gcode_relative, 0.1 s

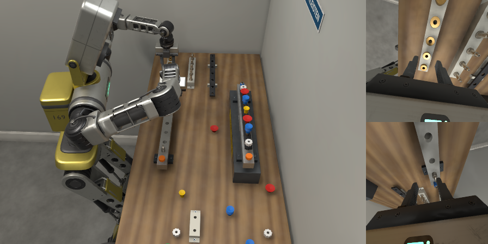R 363 165 113, 5 43 -90, -99 12 0, 46. L 339 421 83, 0 1 -100, 99 -12 0, 44. Base. Camera 354 -1013 1113, 3 70 -71, 100 -5 -2

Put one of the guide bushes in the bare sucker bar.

T1 G91 G1 X4.1 Y-24.3 Z0.7 A-0.7 B0.3 C0.0 S46.3
T2 G91 G1 X-1.4 Y-10.4 Z-9.5
